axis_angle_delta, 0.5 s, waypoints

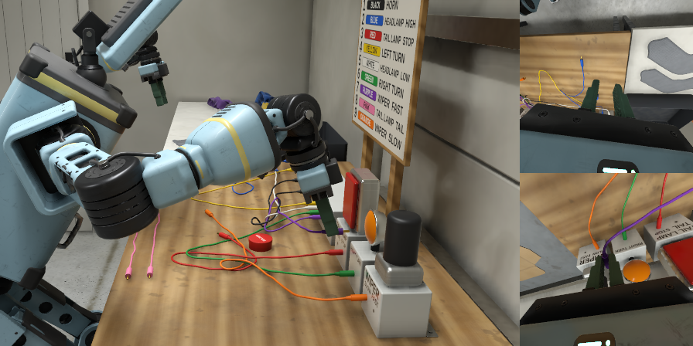R 496 -553 154, 34 -12 -93, 37 93 1, 10. L 366 393 217, 23 -14 -96, 50 87 0, 26. Base. Camera 78 -1334 519, 33 90 -30, 94 -33 3

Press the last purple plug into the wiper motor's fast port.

right position: 0.0 0.0 0.0; gripper: 0.0
left position: 0.0 0.0 0.0
base: 0.0 0.0 0.0
